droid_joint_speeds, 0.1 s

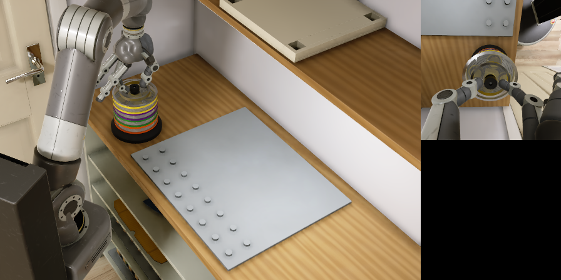R joints 15 19 28 98 -31 78 -154, 576 76 168, -2 2 -100, -83 55 3, 33, tips 0 -29 176, 30 125 157, 0 27 178, -30 125 157. Torso joints 694. Base. Camera -702 -698 1283, 69 28 -67, 41 -91 4

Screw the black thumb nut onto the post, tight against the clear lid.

[0.10, 0.05, 0.18, -0.03, -0.14, 0.04, -1.13, 0.79, 0.000, 0.018, 0.001, 0.000, 0.000, 0.000, 0.000, -0.011, 0.001, 0.000, 0.000, 0.000, 0.000, 0.000, 0.000, 0.00]
